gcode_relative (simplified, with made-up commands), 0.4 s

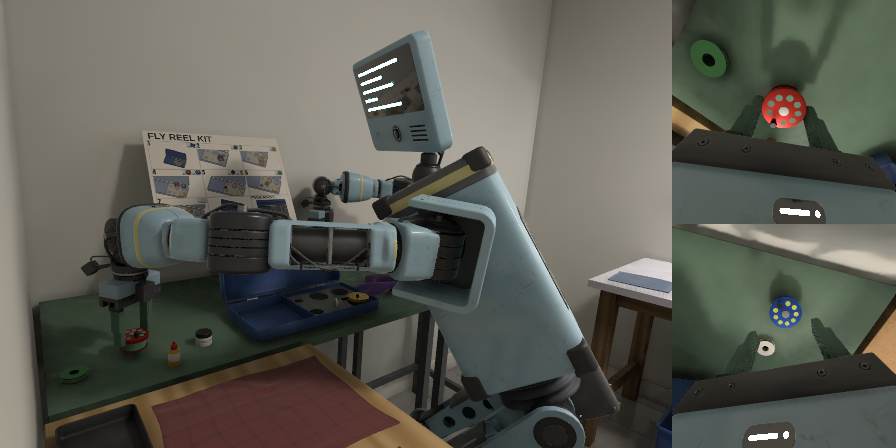R 574 -376 99, -1 -1 -100, -9 -100 1, 73. L 641 405 46, 0 1 -100, 9 -100 -1, 57. Base. Camera -18 959 432, 36 -91 -18, -92 -38 5

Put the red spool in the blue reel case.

T2 G91 G1 X-37.8 Y-77.6 Z26.3 A-0.3 B-0.1 C0.0 S51.7
